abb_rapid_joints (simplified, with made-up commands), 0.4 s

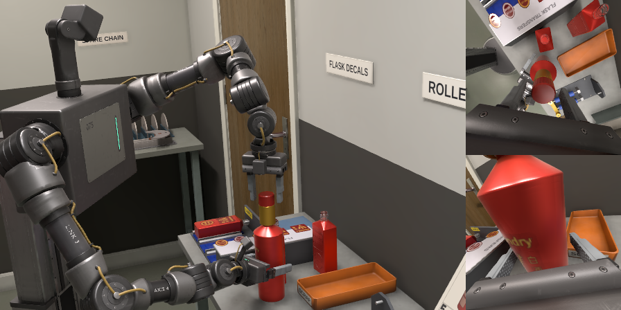R joints 30 13 -63 81 -7 -4 -148, 550 107 977, 50 84 -20, 86 -51 0, 101. L joints 113 10 -116 92 -67 22 74, 544 98 1176, 0 0 -100, 99 -14 0, 65. Torso joints 907. Base. Camera 911 -1372 1738, -28 92 -28, 96 27 -7
T_ROB_R: MoveAbsJ [29.8,12.9,-63.1,81.5,-7.0,-4.5,-147.8], v10, fine, tool0;
T_ROB_R: g_MoveTo 101.1;
T_ROB_L: MoveAbsJ [113.1,9.9,-116.1,92.5,-67.0,21.7,73.7], v10, fine, tool0;
T_ROB_L: g_MoveTo 65.3;
Set_torso [907.3];
Set_base [0.0,0.0,0.0];

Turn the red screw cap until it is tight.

T_ROB_R: MoveAbsJ [27.1,19.8,-62.5,91.1,-7.0,-6.6,-146.7], v150, fine, tool0;
T_ROB_R: g_MoveTo 101.6;
T_ROB_L: MoveAbsJ [116.7,10.5,-114.1,93.4,-69.3,24.8,73.8], v100, fine, tool0;
